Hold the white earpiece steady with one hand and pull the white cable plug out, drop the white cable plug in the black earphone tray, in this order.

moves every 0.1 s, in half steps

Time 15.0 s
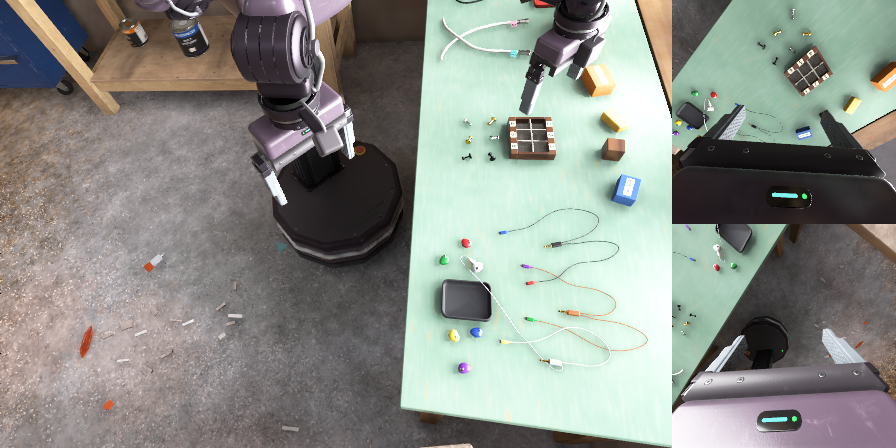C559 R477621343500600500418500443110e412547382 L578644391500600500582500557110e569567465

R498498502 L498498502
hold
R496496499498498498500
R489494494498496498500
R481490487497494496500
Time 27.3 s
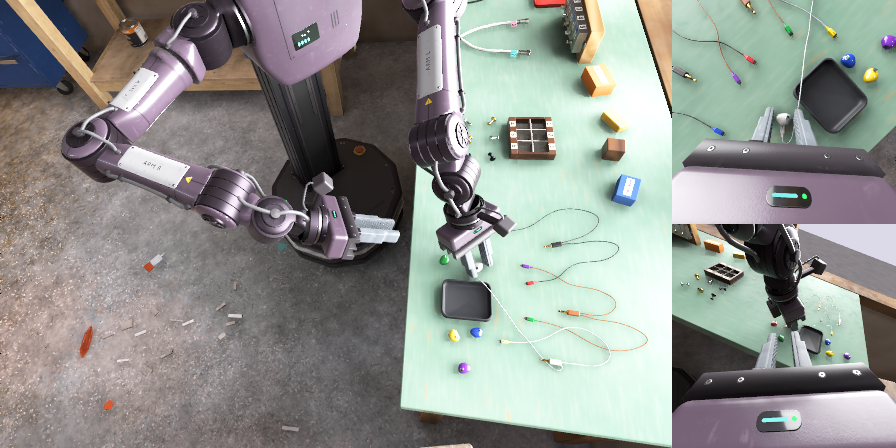C559 R504662340589545506521472406020e377627378 L544695332523590463415500447029e531617432

hold
L501500506500500500493
hold
L501500508500500500493
hold
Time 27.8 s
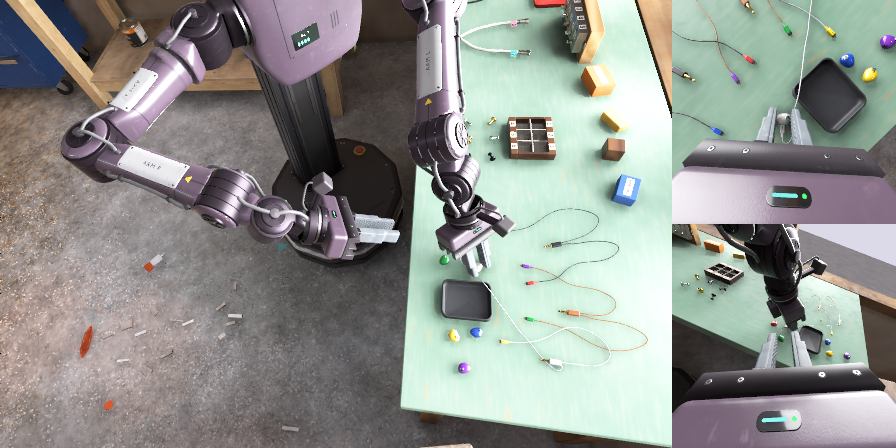C559 R504662340589545506521471406020e377627378 L544695332523590463415500447020e532616432

hold
hold
L501480508
L502464510500498502500
L502468512500486510500
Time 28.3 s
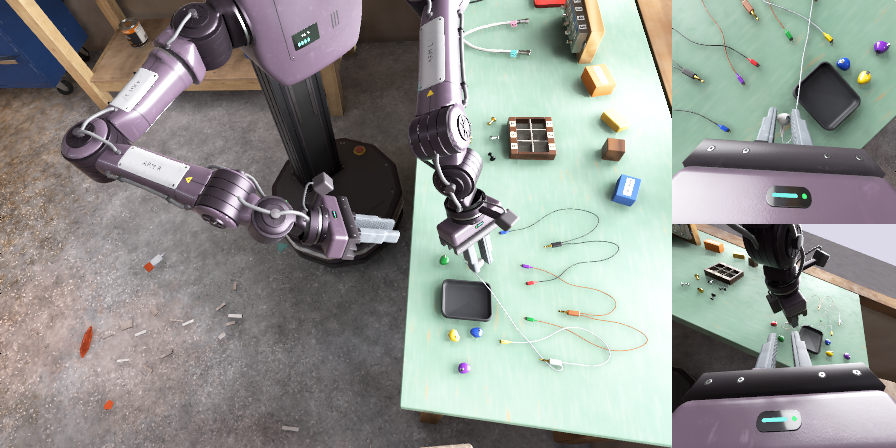C559 R504662340589545506521471406020e377627378 L544691333522590463416499445020e533614432

L499480514498474521500
L499488514497466527500
R502500502 L501488516499462529500
R519508503 L497488519500460531500
R536516505 L497488519498460531500
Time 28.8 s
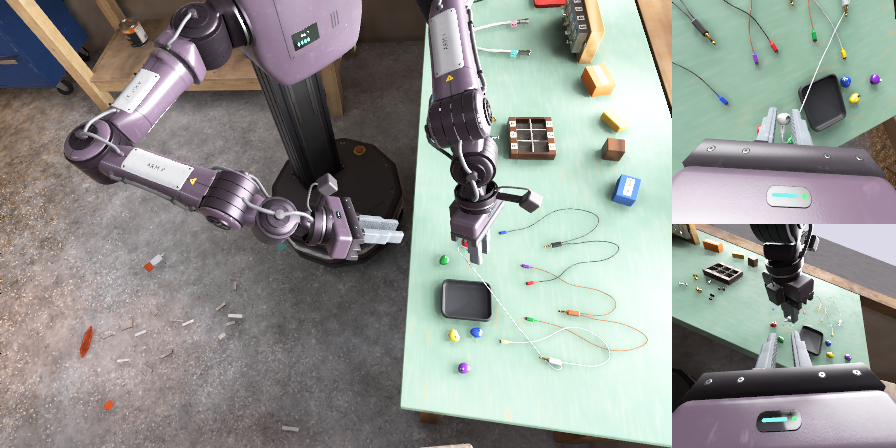C559 R507663340589545506521472406020e378628377 L543687336510594467443478420020e535614433

R546522506 L499490518498460531500
R552524506 L499490518498460531500
R552524504 L497490519498460531500
R550524505 L497488519498460531500
R550522507 L497488517500460531500
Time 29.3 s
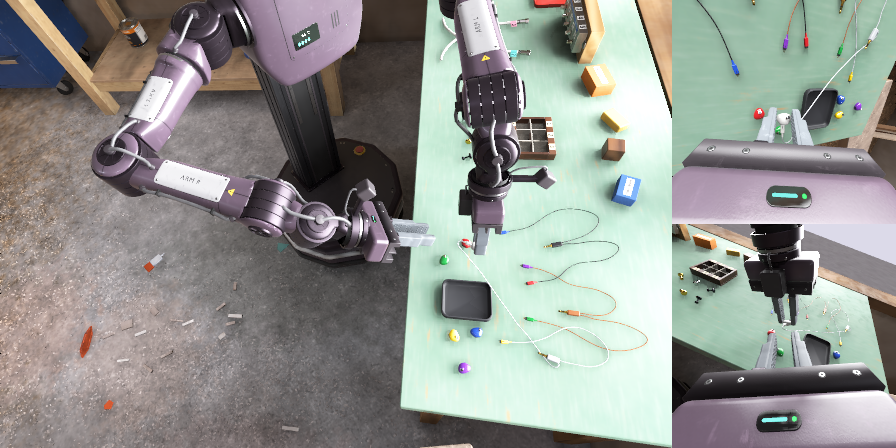C559 R521671341589545506521472406020e389632371 L543684339495594466487466407020e545615437

R550522507 L497488517499462529500
R543520504 L499490514498470523500
R533516504 L500492510499480516500
R519508505 L497496507500490508500
hold
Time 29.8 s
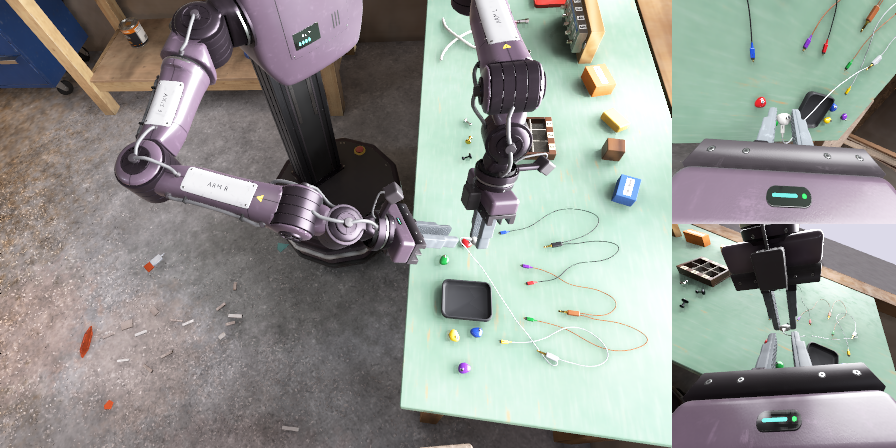C559 R530675341589545506521471406020e398635369 L543683341487592464512465407020e552617441

L499498504
hold
hold
R513500506499502504500
R526502507498502509500
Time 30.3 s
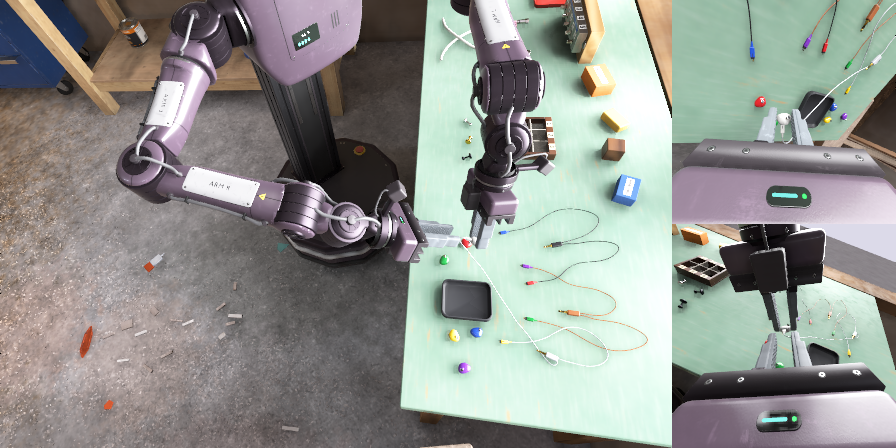C559 R532675342588547505521472406020e400635368 L543683341487592464512465407020e552617441

R527504505498502509500
R521506504499502506500
R517508503499502504500
R515508503
R513510502
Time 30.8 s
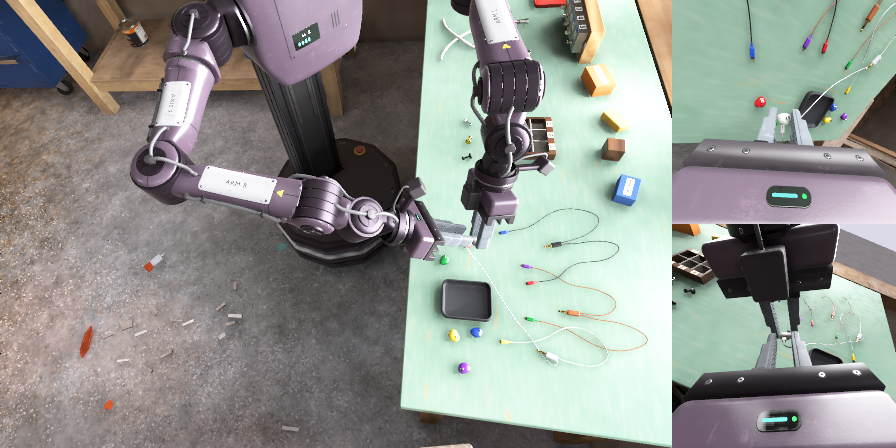C559 R537678342586551504521472406020e406635367 L543683341487592464512465407020e552617441

R511510502
R507504503
R502500502
hold
R501498504500500500493
R501498504
hold
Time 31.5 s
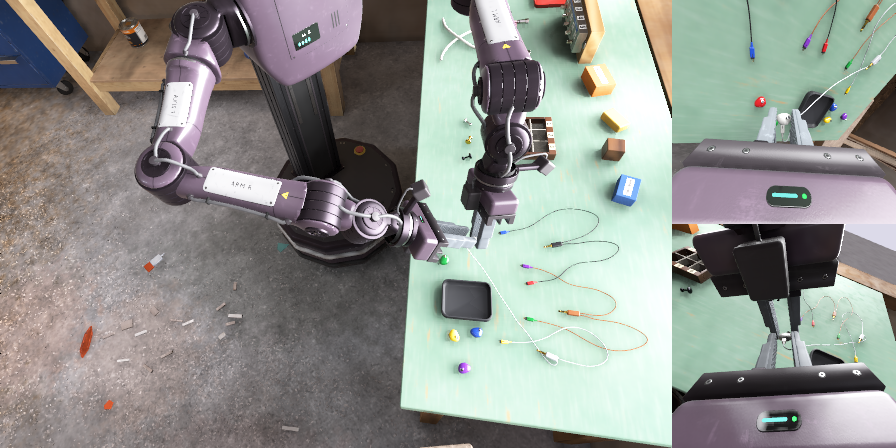C559 R539679342586551504521472406020e408636367 L543683341487592464512465407020e552617441

hold
hold
R498498502500500500495
hold
R500498502500500500497
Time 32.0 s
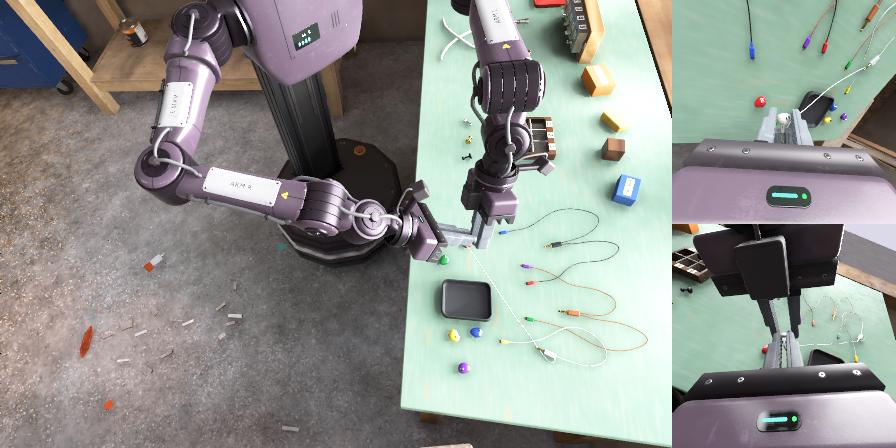C559 R538679342586551504521472406005e408636367 L543683341487592464512465407020e552617441

hold
hold
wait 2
R494492503498500500504
R488488502
R484484503e490488500
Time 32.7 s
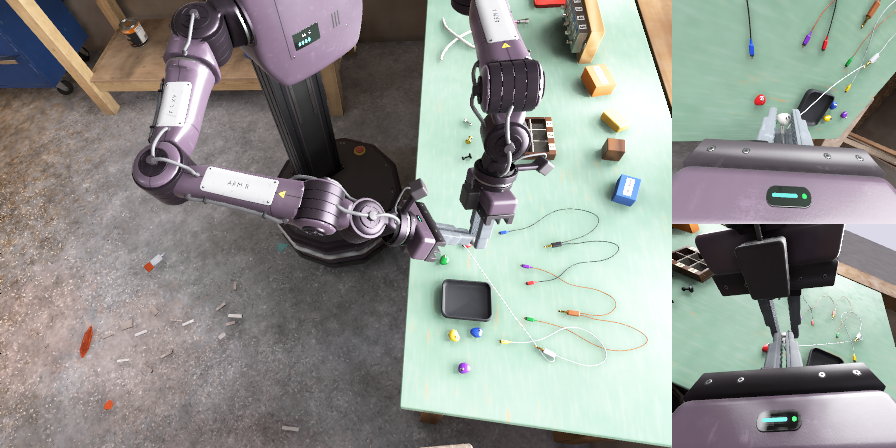C559 R537679342586551504521471407005e407636367 L542682341486592463512465407020e552617441

R482484501
R486490492502500502500
R495500483507502505500
R503510463514506510500
R510518445517508515500
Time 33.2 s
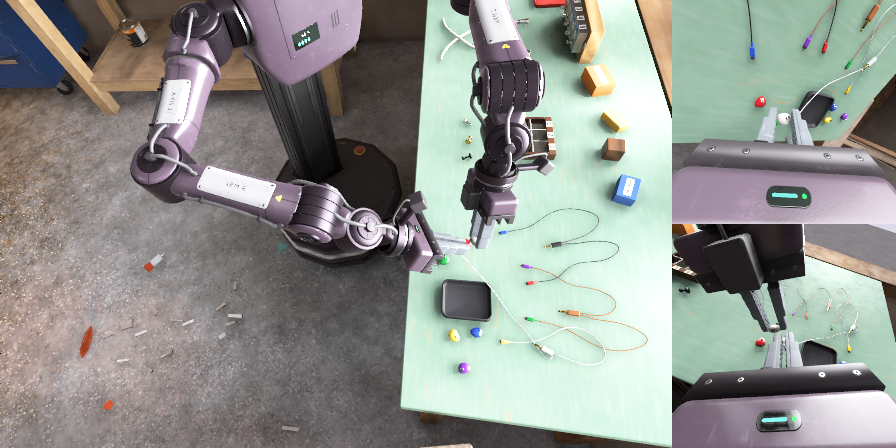C559 R535679335583555505519480404005e408633366 L543683341487592464512465407020e552617441

R512524437519510517500
R512524437519510517500
R510524443517510515500
R507522452515510513500
R504524469510506510500
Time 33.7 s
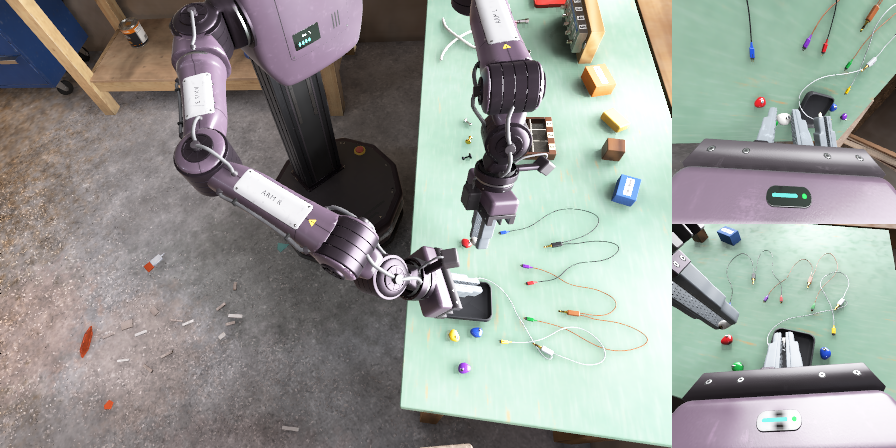C559 R538686319576565509513499401005e429630365 L543683341487592464512465407020e552617441

R503524485
R501526496500502502500
R498526502
R499516504
hold
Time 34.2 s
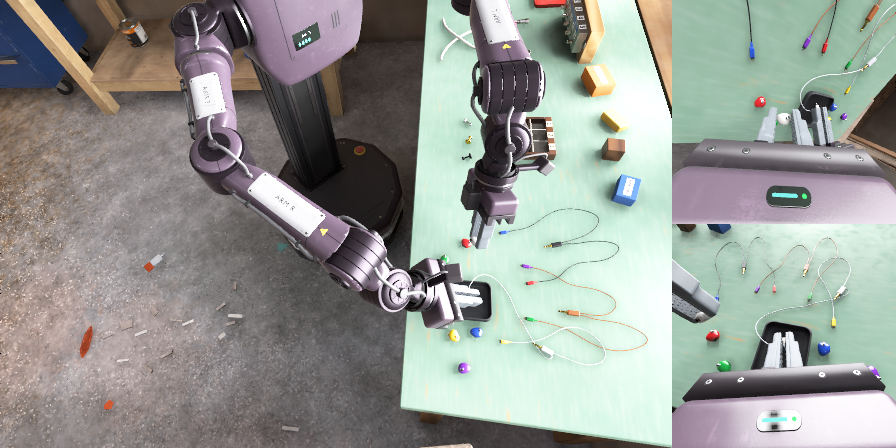C559 R539692317575566509512500401005e434632367 L543683341487592464512465407020e552617441

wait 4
R499498506
hold
hold
hold
R499498504500500500517
hold
hold
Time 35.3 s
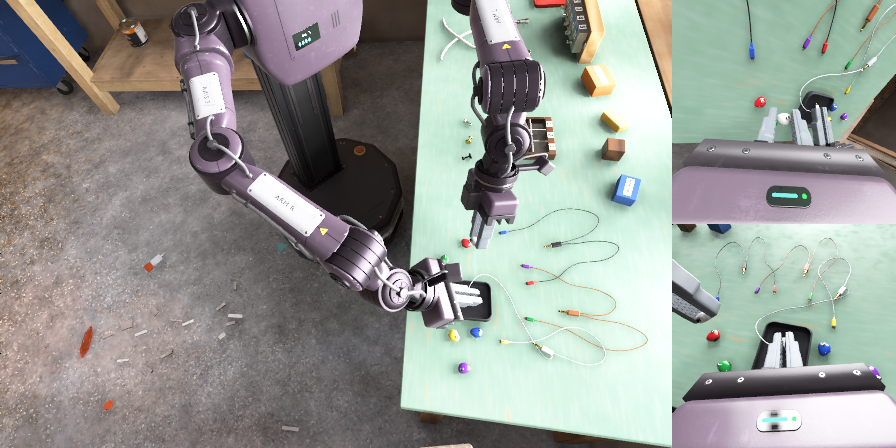C559 R539692317575566509512500401005e434632367 L543683341487592464512465407020e552617441

hold
hold
hold
R499488504
R497470505
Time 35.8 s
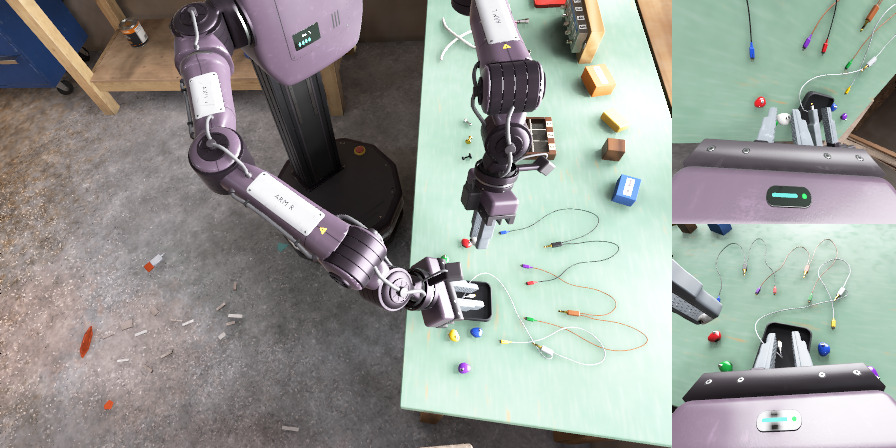C559 R539691317575566509512500401022e434631367 L543683341487592464512465407020e552617441

R486456501500500498518 L501500504499506496500
R468452494 L500502502500516488500
R451452487 L500504498500526480500
R437450481 L501506496501536473500
R438454483 L503506495502540469500
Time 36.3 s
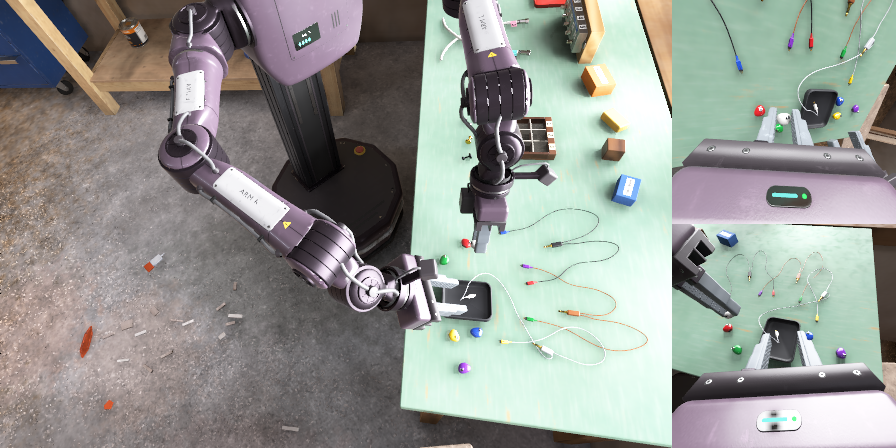C559 R527678313575565509511500401040e424626365 L543684339495594467484466407020e547615438

R451460487e477472496 L503506495502540467500
R468476494e492480500 L503506495500540469500
R487488498 L505506495500542469500
L505506493502542467500
L503508493502540467500
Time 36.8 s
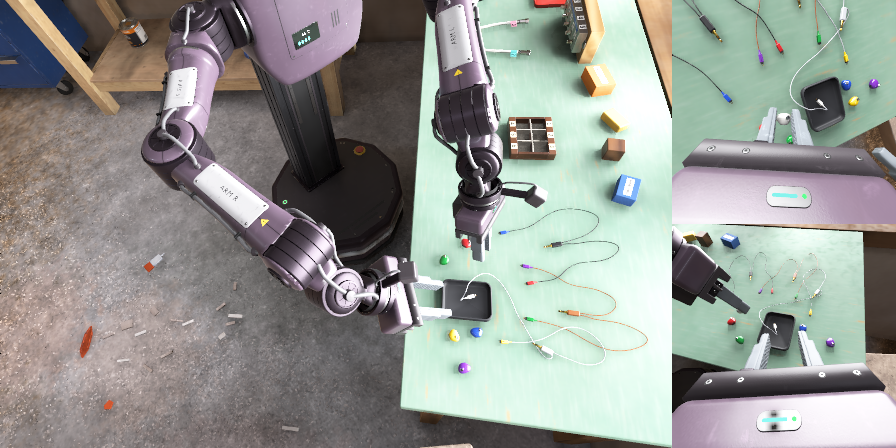C559 R521673311575565509512500401040e419622364 L544687336511594467440480422020e537613434

R499498504 L503506493500540469500
L503504493500540469500
L503502495501536473500
L502502498500528480500
L500502500500516488500
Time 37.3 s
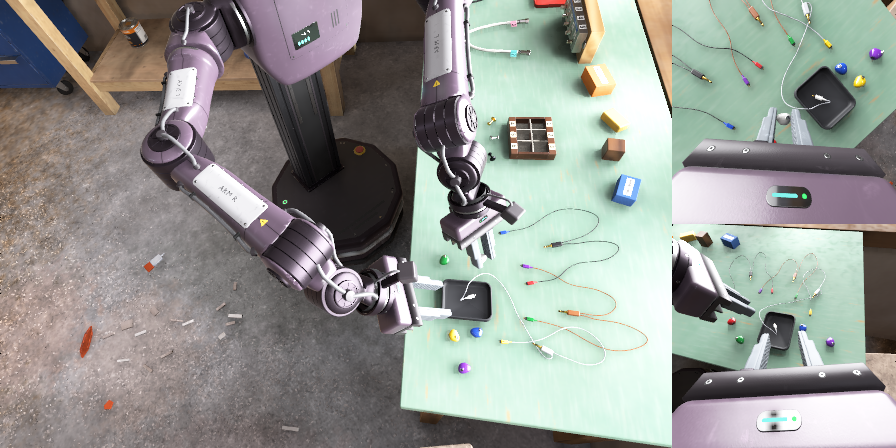C559 R521673311575565509512500401040e419622364 L545688333522590463416499446020e535612433

hold
R499498504
L501498506
L501498506500500500500
hold
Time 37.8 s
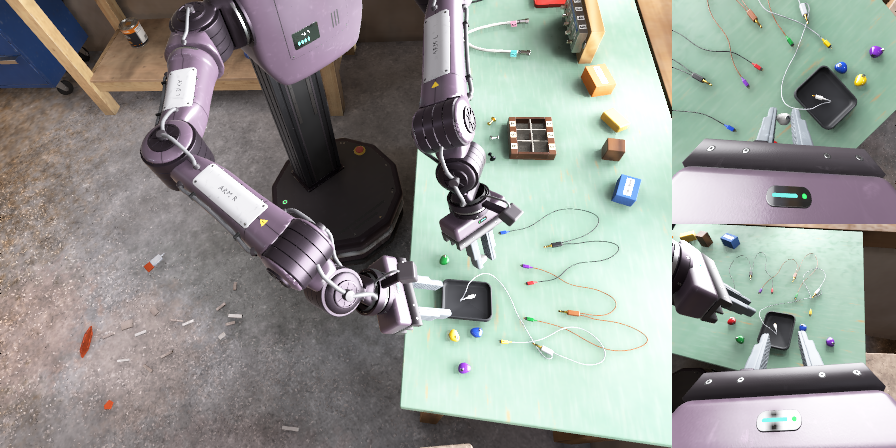C559 R521673311575565509512500401040e419622365 L545688333523590463415500447020e535612433

L497506507
L494518511
L492524512
L496520509
L499516506
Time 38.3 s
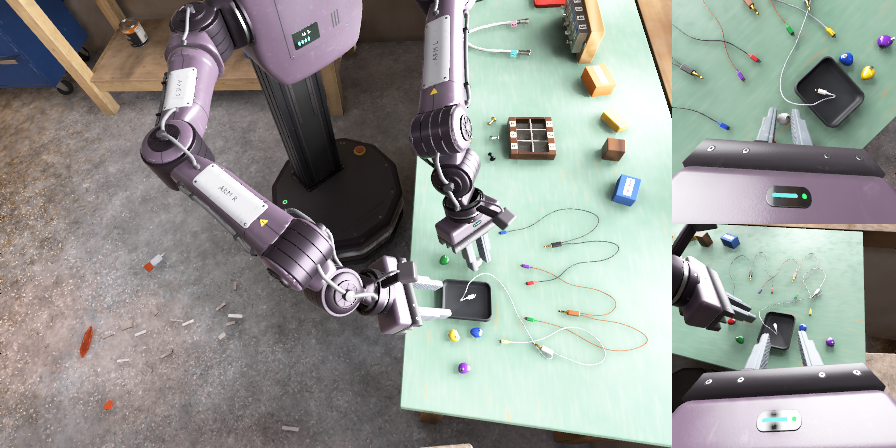C559 R521673311575565509512500401040e419622365 L544693334523590463415500447020e536614433

L499514506
L499510506
hold
L501500504
hold
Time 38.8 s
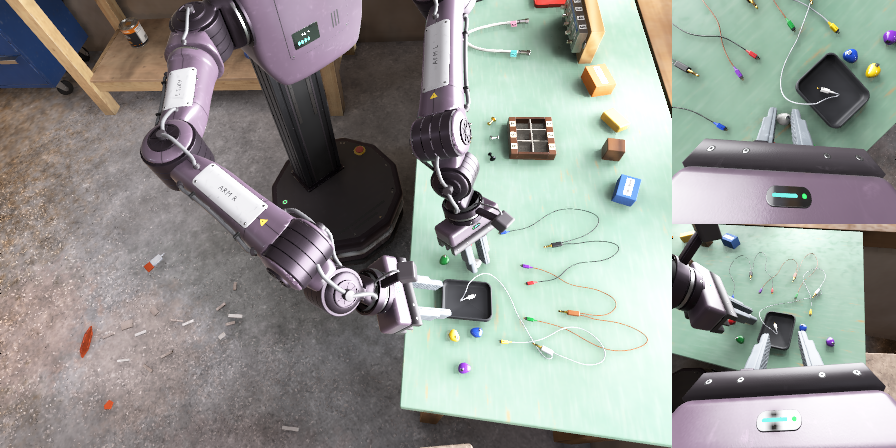C559 R521673311575565509512500401040e419622365 L544695334523590463415500447020e535615433

hold
L499500504500500500515
L501500504500500500512
hold
hold
hold
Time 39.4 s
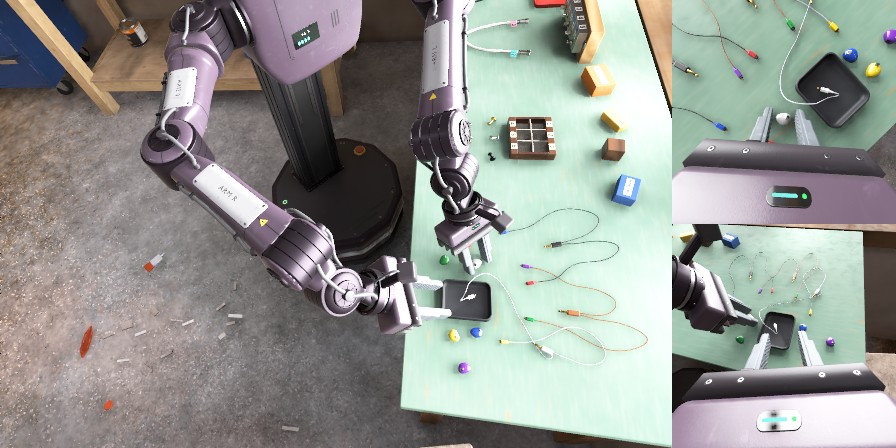C559 R521673311575565509512500401040e419622364 L543695334523590463415500447032e535615433

hold
L501488506
L501472506
L498456513498500500518
L493448528
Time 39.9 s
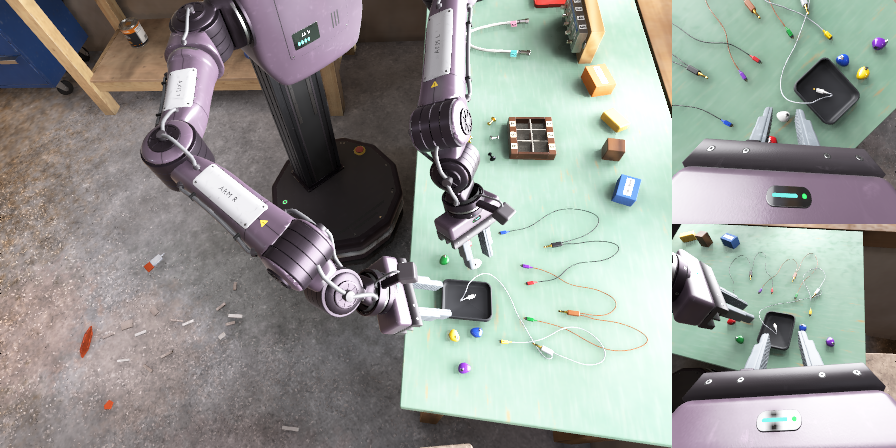C559 R521673311575565509512500401040e419622365 L543689335523590462415500447032e537612434

L491442540e528450521
L487438549e529448525
L489444549
L491456536
L494474523
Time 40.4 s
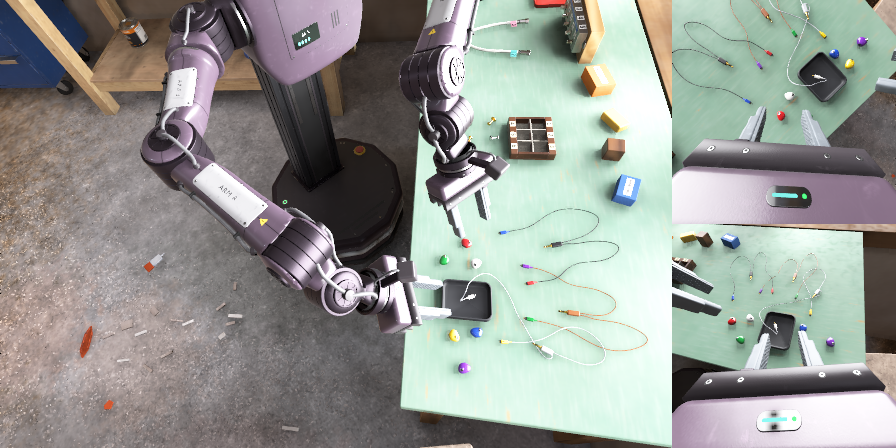C559 R521673311575565509512500401040e419623364 L540674346523589462415499447050e547599442

hold
hold
hold
hold
hold
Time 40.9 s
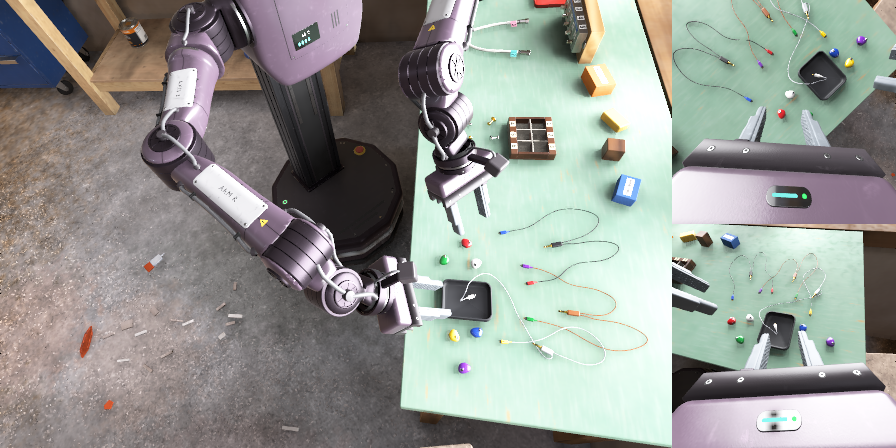C559 R521673311575565509512500401040e419623365 L540674346523590462415500447050e547598442

hold
hold
hold
hold
hold
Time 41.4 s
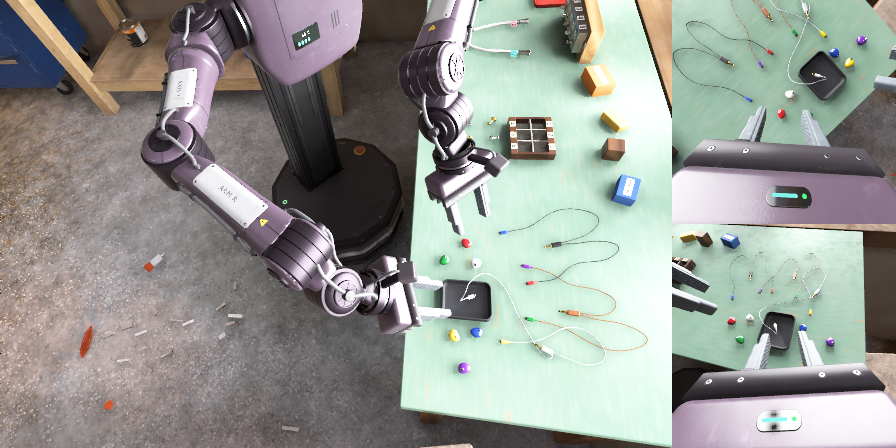C559 R521673311575565509512500401040e419623365 L540674346523590462415500447050e547598442

done
